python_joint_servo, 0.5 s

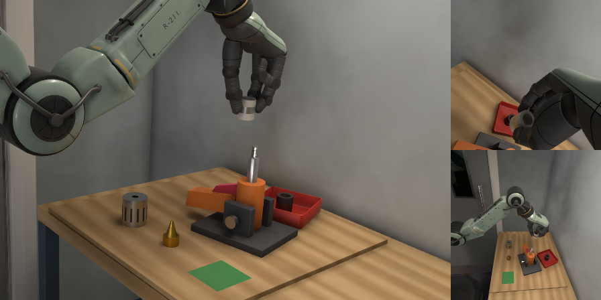R joints 0 38 94 1 -94 -1, 764 18 235, 1 0 -100, 100 2 1, 23, tips 20 35 149, 30 78 149, 8 77 150, -13 52 68. Torso joints 729. Camera 24 -684 450, 68 68 -29, 72 -69 8
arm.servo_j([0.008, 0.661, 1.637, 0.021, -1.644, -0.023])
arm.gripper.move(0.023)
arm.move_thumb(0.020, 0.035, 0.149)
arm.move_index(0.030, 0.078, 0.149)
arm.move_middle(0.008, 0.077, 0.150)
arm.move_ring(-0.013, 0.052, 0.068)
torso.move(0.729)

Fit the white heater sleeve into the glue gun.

arm.servo_j([0.109, 0.588, 1.698, 0.093, -1.649, -0.121])
arm.gripper.move(0.008)
arm.move_thumb(0.020, 0.051, 0.145)
arm.move_index(0.029, 0.071, 0.148)
arm.move_middle(0.007, 0.068, 0.147)
